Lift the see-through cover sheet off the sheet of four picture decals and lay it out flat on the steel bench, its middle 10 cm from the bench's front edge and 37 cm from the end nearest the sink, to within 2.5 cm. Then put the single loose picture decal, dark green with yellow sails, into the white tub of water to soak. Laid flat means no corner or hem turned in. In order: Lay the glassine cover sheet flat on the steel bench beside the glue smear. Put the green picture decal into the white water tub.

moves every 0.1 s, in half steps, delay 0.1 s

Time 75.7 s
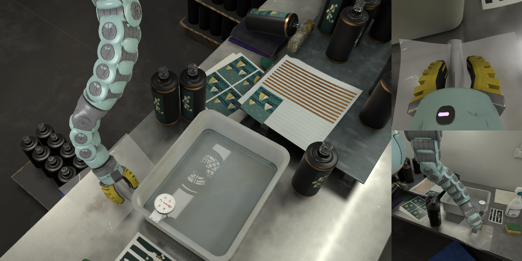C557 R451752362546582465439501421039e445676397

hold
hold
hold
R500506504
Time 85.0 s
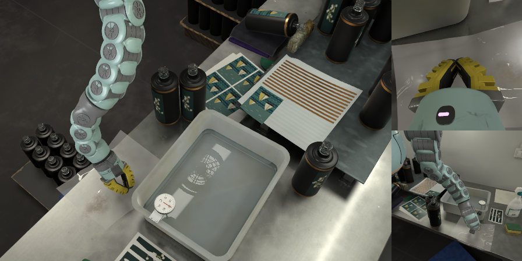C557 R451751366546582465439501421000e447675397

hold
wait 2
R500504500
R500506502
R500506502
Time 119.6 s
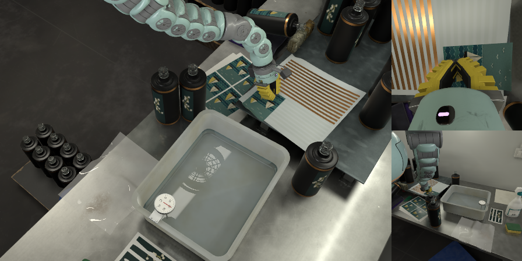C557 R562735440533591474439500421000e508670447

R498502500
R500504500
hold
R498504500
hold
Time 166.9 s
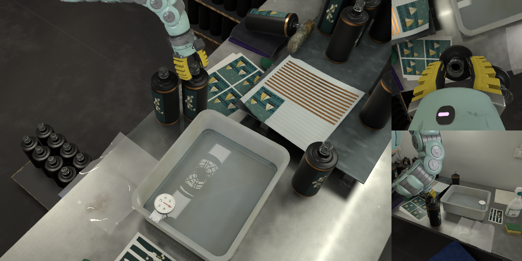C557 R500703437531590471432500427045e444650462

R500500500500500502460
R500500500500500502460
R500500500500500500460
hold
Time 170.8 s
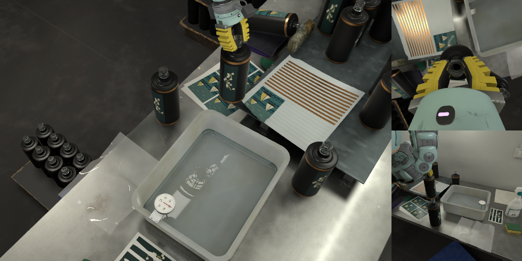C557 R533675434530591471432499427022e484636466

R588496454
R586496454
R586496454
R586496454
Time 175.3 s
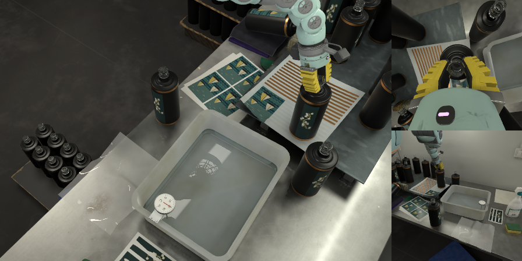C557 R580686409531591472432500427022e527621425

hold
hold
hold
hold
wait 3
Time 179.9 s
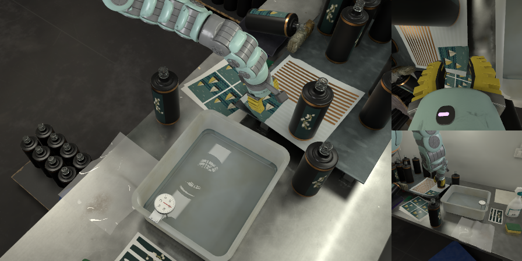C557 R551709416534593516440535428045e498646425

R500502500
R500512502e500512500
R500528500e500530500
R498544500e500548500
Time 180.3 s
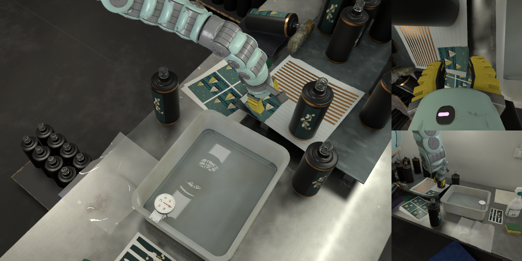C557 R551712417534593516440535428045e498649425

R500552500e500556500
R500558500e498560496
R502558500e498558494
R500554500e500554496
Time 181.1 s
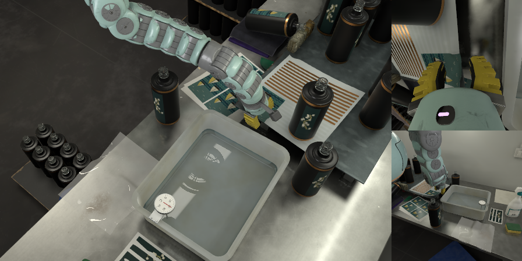C557 R551730417534593516440535428045e498667424

hold
hold
R502510500500500500478
R504520498
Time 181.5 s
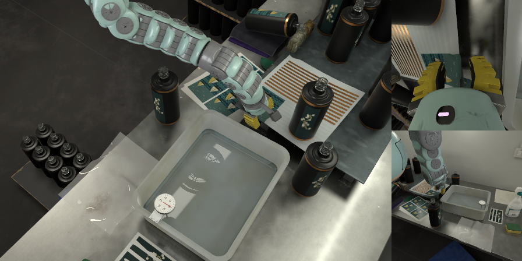C557 R551731417534593516440535428045e498667424

R504524496
R502520496500500502500
R500518498
R500514500
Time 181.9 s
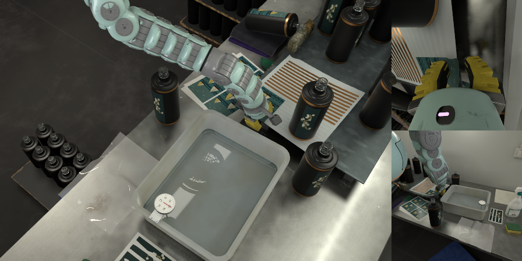C557 R551735416533593516439534428025e499668418

hold
R500504500
hold
hold
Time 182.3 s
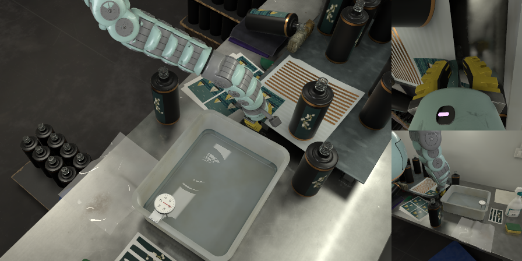C557 R551736416533593516440534428025e499668417

hold
hold
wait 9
R500500500500500500475
hold
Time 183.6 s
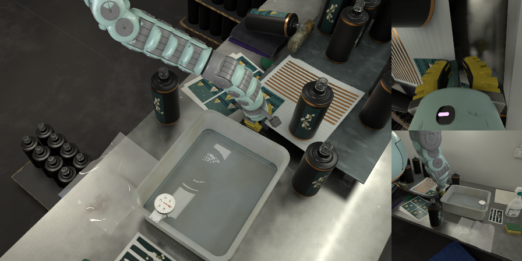C557 R551736416533593516440534428025e499668417

hold
hold
hold
hold
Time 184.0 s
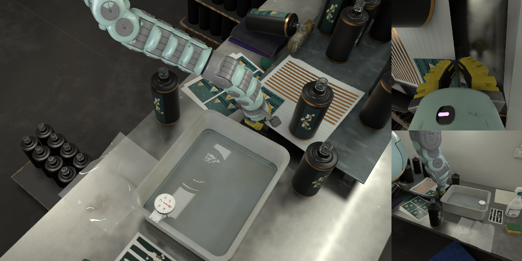C557 R551736416534593516440534428002e499668417

hold
hold
hold
hold
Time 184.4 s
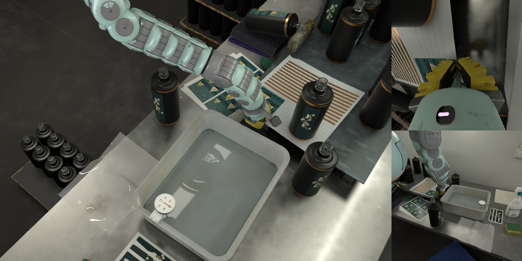C557 R551736417534593516440534428000e499668417

hold
hold
hold
hold
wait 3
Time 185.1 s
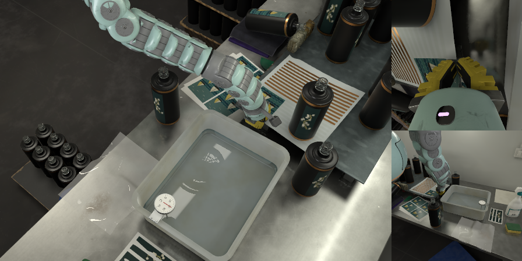C557 R551736417534593516440534428000e499668417

hold
hold
hold
hold
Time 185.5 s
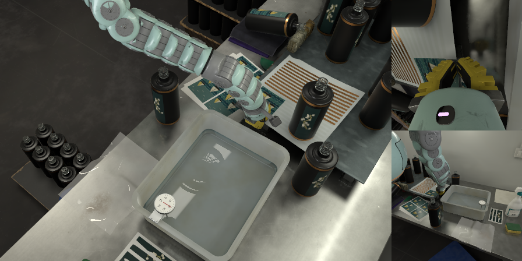C557 R551736417534593516440534428000e499668417

hold
R500500498
R502496500496500498500
R502492500494500498500
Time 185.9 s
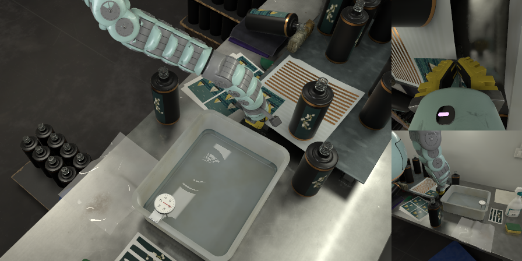C557 R552736417534593515440534428000e499668418

R500490500492502498500
R500488500486502498500
R500490502478504496500
R502494502472506494500
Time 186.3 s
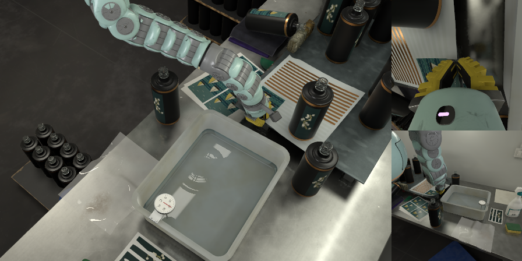C557 R552733417536593506440529426000e498669427

R502494502468506494500
R502494502468506494500
R502494502472506494500
R500496502478504496500
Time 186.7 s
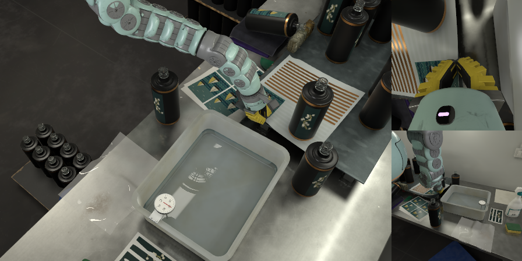C557 R552732417541590485438516423000e495670438

R502496500482504496500
hold
hold
hold
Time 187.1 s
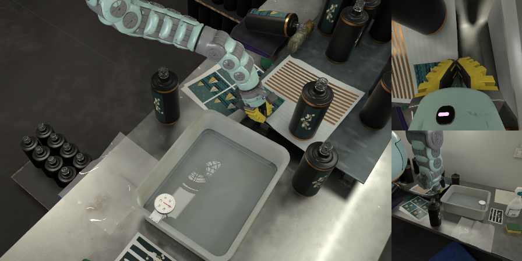C557 R552732417542588478437511423000e494671441

hold
R500500500
hold
hold
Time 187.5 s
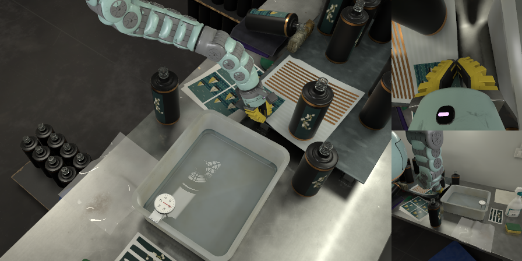C557 R552732417542588478437511423000e494671441

hold
hold
hold
hold
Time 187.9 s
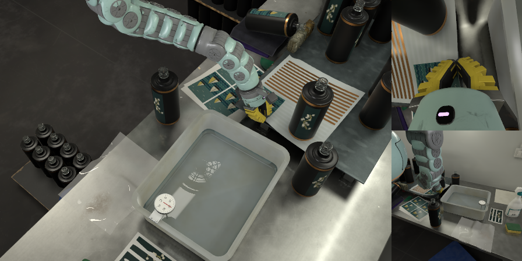C557 R552732417542588478437511423000e494671441

hold
hold
hold
hold
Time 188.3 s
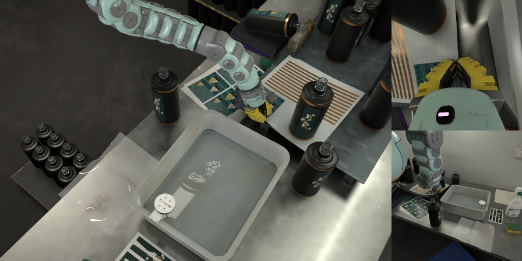C557 R552732417542588478437511423000e494671441

hold
hold
hold
R498498500
R496498502
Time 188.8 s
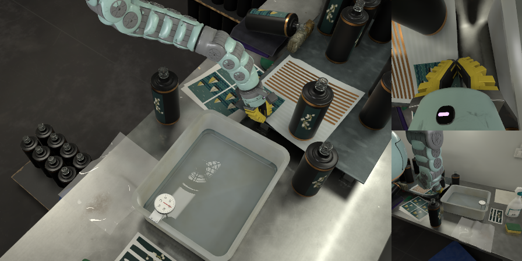C557 R552732417542588478437511423000e494671441

hold
R496500502
R496498504
R494498504
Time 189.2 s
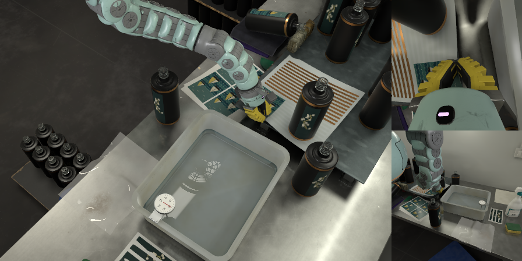C557 R552731418542588478437511423000e494671442

R494500504
R494500504
R500500500
hold
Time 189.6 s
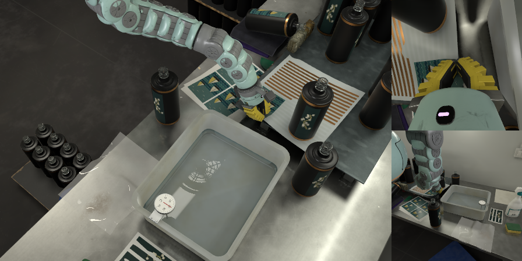C557 R551731419542588478437511423000e493671443

hold
hold
hold
hold
hold
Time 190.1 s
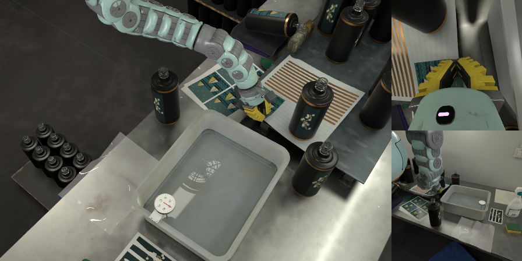C557 R552731418542588478437511423000e493671443

hold
hold
hold
hold
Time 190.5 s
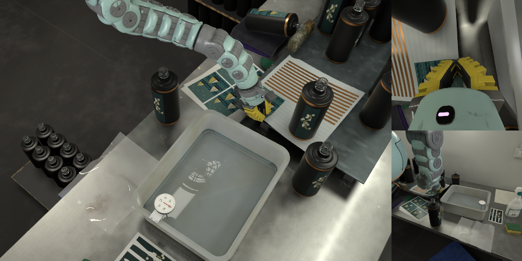C557 R552731418542588478437511423000e493671443

hold
hold
hold
hold
hold
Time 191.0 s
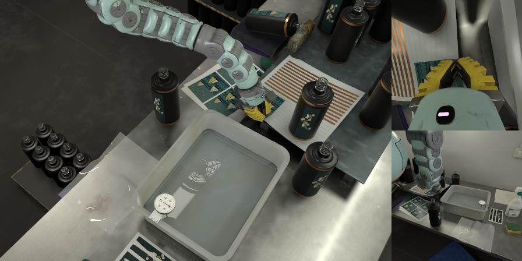C557 R552731418542588478437511423000e493671443

hold
hold
hold
R498502500
R496502502
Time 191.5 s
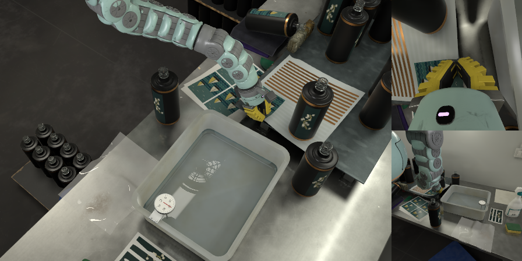C557 R552731418542588478437511423000e493671443

hold
R496500504
R494500504
R492500504
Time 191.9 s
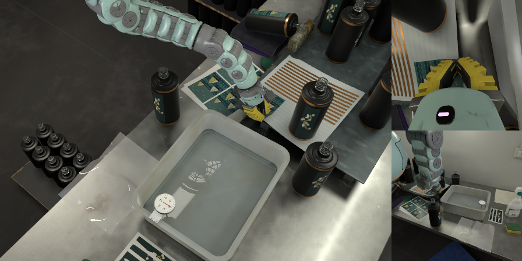C557 R551731419542588478437511423000e493671444

R494500504
R494502504
R492502504
hold
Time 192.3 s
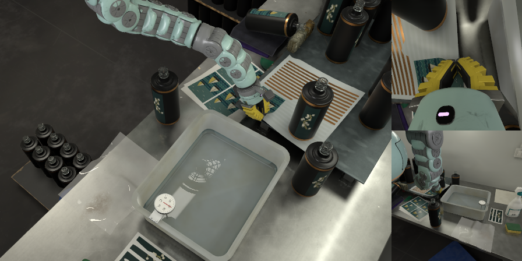C557 R550731419542588478437511423000e492671445

R492502502
R492502502
R490502504
R490502504
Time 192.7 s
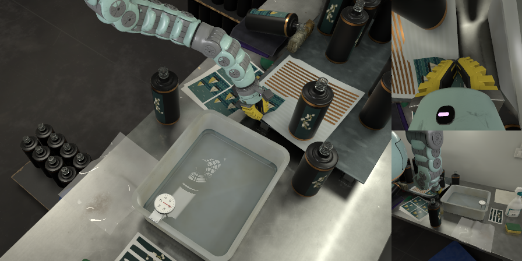C557 R550731420543588478437511423000e492671445

R490502504
R490502502
R490502502
hold
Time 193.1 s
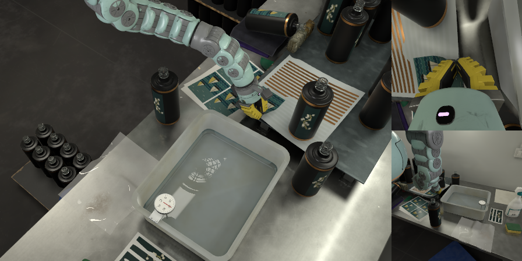C557 R549731421543588478437511423000e491671446

hold
hold
R500498500
hold
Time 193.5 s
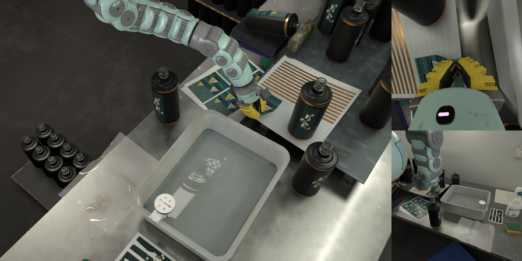C557 R548732421542588478437511423000e491671447

hold
hold
hold
hold
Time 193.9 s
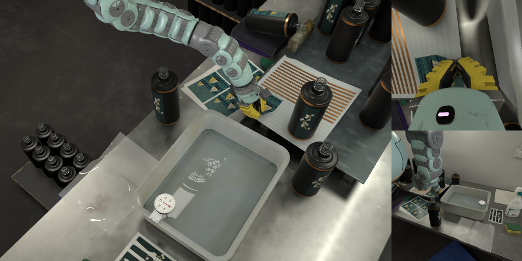C557 R548732421542588478437511423000e491671447

hold
hold
hold
hold
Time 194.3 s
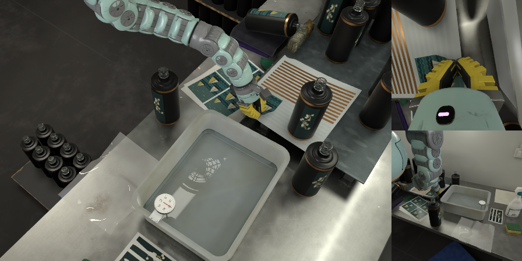C557 R548732421542588478437511423000e491671447

hold
hold
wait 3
R498500504498500500500
R496498506
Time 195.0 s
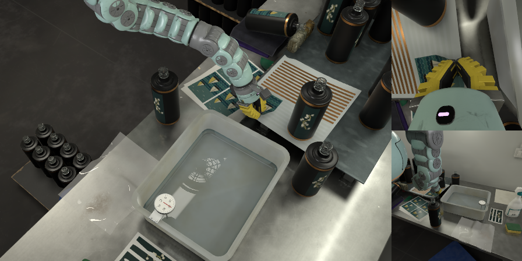C557 R548731421542588477437511423000e491671447

R496498508498500502500
R496500508
R496500510
R494498510
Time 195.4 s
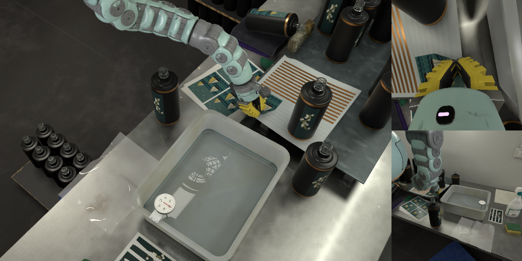C557 R548731422542588476437509423000e490670448

R496498508498500502500
R496500510
R494500512
R494500512500500502500
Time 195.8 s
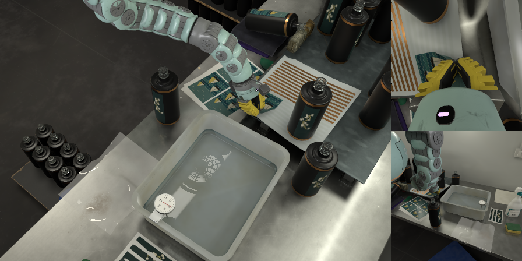C557 R547731424541588475437508423000e490670450

R496498508498500502500
R498498508
R496498510498500502500
R496498508
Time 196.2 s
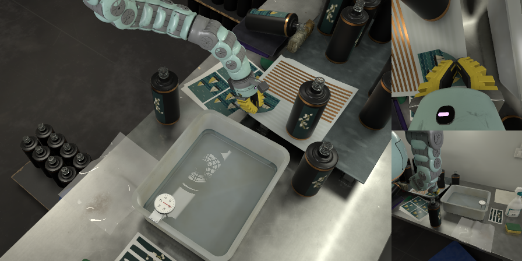C557 R546730425540588475437507423000e489670452

R496498508
R496500508498502502500
R496500508
R496498508
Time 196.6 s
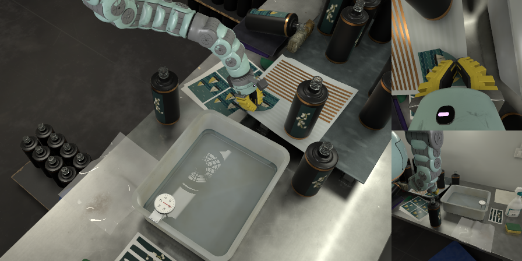C557 R546730427539588473436505423000e489670453

R496498508
R496498508498500502500
R496498508
R496498508498500502500
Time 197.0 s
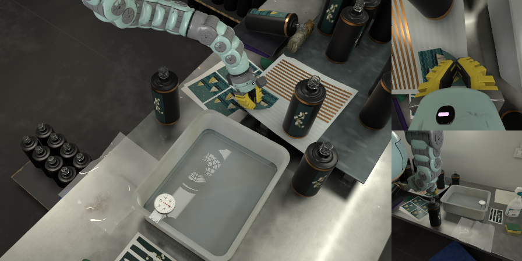C557 R545730429538588472436504423000e488669454

R496500508
R496500508
R496498508498500502500
R496498508
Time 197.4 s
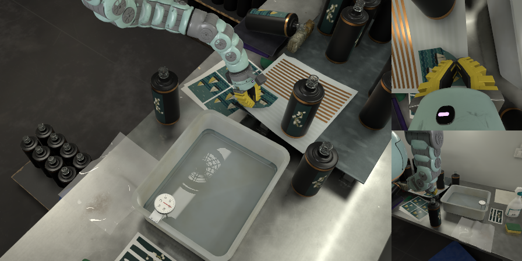C557 R544729430538588472436503423000e487669456

R498498508
R496500508500500502500
R496498508498500502500
R496498508
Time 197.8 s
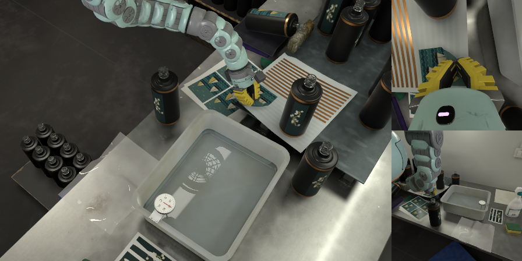C557 R544729432537588471436501423000e487669457

R496498508
R498498508500500502500
hold
R500500502
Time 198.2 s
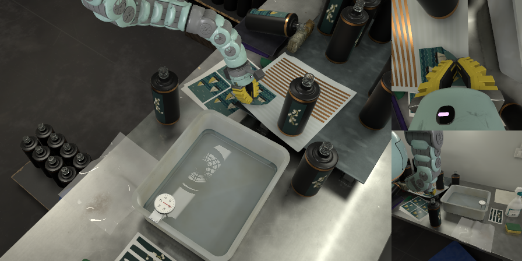C557 R543729433536588470436500423000e487668458

hold
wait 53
R498500504
R498502508
R498502512
